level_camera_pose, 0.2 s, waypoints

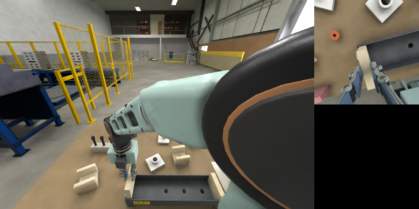R -122 490 264, 1 100 -2, 100 -1 0, 21. Base. Camera 651, 0 46 89, 100 0 0
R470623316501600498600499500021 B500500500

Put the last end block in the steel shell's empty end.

R469624316502600497600498499012 B501501500
